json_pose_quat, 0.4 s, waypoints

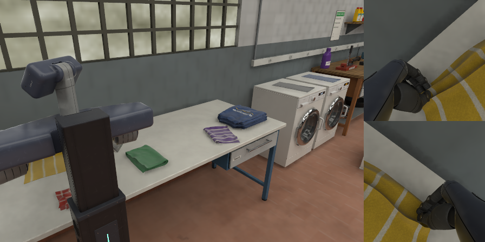R 715 -120 816, 3 0 -100, 100 -8 3, 0, tips 14 42 125, 22 51 126, 4 51 126, -13 47 122, -28 49 109. L 739 121 814, 3 0 -100, -100 8 -3, 0, tips 16 -45 121, 21 -59 124, 4 -60 125, -12 -57 121, -28 -59 109. Base. Camera -818 187 1611, 72 -57 -40, -62 -79 0
{"right": {"position": [0.715, -0.120, 0.816], "rotation": [0.010, 0.733, 0.680, 0.012], "gripper": 0.000, "thumb": [0.014, 0.042, 0.125], "index": [0.022, 0.051, 0.126], "middle": [0.004, 0.051, 0.126], "ring": [-0.013, 0.047, 0.122], "little": [-0.028, 0.049, 0.109]}, "left": {"position": [0.739, 0.121, 0.814], "rotation": [0.010, -0.679, 0.734, -0.010], "gripper": 0.000, "thumb": [0.016, -0.045, 0.121], "index": [0.021, -0.059, 0.124], "middle": [0.004, -0.060, 0.125], "ring": [-0.012, -0.057, 0.121], "little": [-0.028, -0.059, 0.109]}, "base": [0.000, 0.000, 0.000]}

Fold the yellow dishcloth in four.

{"right": {"position": [0.711, -0.121, 0.819], "rotation": [0.009, 0.733, 0.680, 0.010], "thumb": [0.017, 0.062, 0.117], "index": [0.019, 0.038, 0.121], "middle": [0.005, 0.045, 0.123], "ring": [-0.013, 0.048, 0.122]}, "left": {"position": [0.734, 0.121, 0.819], "rotation": [0.009, -0.679, 0.734, -0.009], "thumb": [0.017, -0.055, 0.117], "index": [0.020, -0.050, 0.122], "middle": [0.004, -0.055, 0.123], "ring": [-0.012, -0.056, 0.121], "little": [-0.028, -0.057, 0.109]}}
